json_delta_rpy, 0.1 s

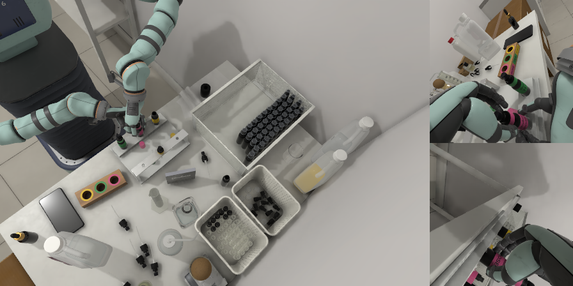R 493 149 45, 95 4 -31, -4 100 0, 18, tips 13 22 105, 20 53 106, 5 53 105. L 498 145 91, -2 8 -100, -69 72 7, 29, tips 13 -18 105, 20 -60 105, 5 -60 105. Base. Camera 917 9 928, -23 32 -92, 66 74 9

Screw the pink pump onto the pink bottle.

{"right": {"grip": 0.05}, "left": {"rotation": {"roll": -0.2, "pitch": -1.0, "yaw": 11.0}, "grip": 0.37}}
